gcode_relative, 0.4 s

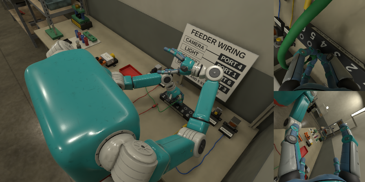R 430 34 417, -39 92 -7, 88 40 24, 126, tips 0 -73 123, 72 0 123, 0 72 123, -72 0 123. L 561 -13 51, 29 -46 -84, -93 8 -36, 3, tips 0 0 121, 16 0 121, 0 -17 122, -6 0 125. Base. Camera -38 -397 902, 38 54 -75, 82 -57 1

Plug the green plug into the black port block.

T2 G91 G1 X0.2 Y0.5 Z-0.1 A0.0 B0.0 C0.0 S11.0
T2 M100 (thumb) 0.0 18.4 10.8
T2 M100 (index) 23.3 0.0 12.3
T2 M100 (middle) 0.0 -26.8 13.5
T2 M100 (ring) -30.3 0.0 19.1
